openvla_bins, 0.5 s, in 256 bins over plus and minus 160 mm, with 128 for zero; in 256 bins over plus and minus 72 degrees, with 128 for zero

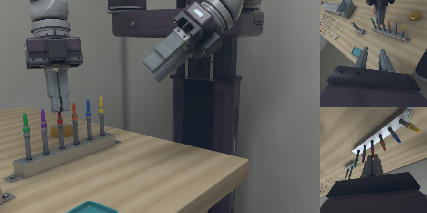R -185 -2 637, 12 99 -2, 89 -10 44, 6. L -8 -67 601, -74 67 -4, 20 28 94, 34. Camera 251, -1 -98 -22

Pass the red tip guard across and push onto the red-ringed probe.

128 133 129 128 128 128 0 128 128 129 128 128 128 93
